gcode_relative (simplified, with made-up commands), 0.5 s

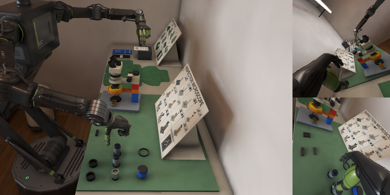R 556 -345 106, -1 0 -100, 55 84 -1, 73, tips 15 3 125, 24 90 126, 6 91 126, -10 40 66, -21 39 60. L 536 310 278, 19 -47 -87, -32 81 -50, 51, tips 15 -14 124, 24 -80 125, 6 -80 125, -10 -41 66, -21 -39 59. Base. Camera 754 -1055 778, -10 84 -54, 99 16 6

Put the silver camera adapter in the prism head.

T1 G91 G1 X0.8 Y-2.3 Z-1.6 A0.1 B0.1 C0.0 S72.3
T2 G91 G1 X1.2 Y-3.1 Z0.3 A0.2 B0.1 C0.0 S50.8
M100 (base) 19.3 -79.4 -0.3
